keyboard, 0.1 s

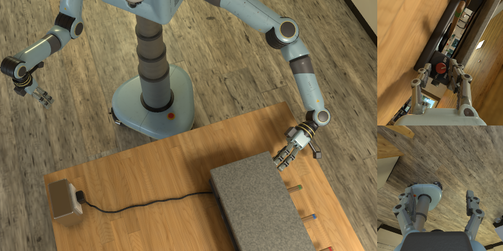R -602 1349 791, 2 100 4, -90 0 44, 104. L 310 1228 463, -68 22 -70, 14 -90 -42, 42. Camera 2192, 1 90 45, 100 -1 0

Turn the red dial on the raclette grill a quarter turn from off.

L> a1 w1 i5 j2
